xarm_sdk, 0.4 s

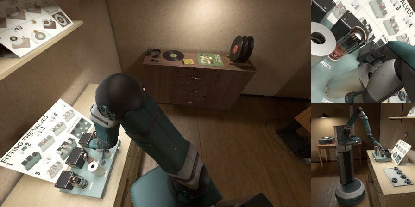R 399 311 977, 8 -7 -99, 65 76 0, 54, tips 16 12 125, 22 81 125, 4 80 126. Base. Camera 12 142 1704, 61 -26 -75, -39 -92 0
arm.set_servo_cartesian([399.0, 311.0, 976.8, -179.7, 6.2, 139.6])
arm.set_gripper_position(475)
arm.move_thumb(16.2, 11.7, 124.8)
arm.move_index(21.9, 80.5, 125.5)
arm.move_middle(4.2, 80.1, 125.6)
base.move(0.0, 0.0, 0.0)

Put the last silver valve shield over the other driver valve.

arm.set_servo_cartesian([398.8, 310.8, 988.1, -179.8, 6.3, 139.5])
arm.set_gripper_position(505)
arm.move_thumb(15.3, 10.9, 124.7)
arm.move_index(20.9, 82.8, 125.4)
arm.move_middle(4.2, 82.8, 125.6)
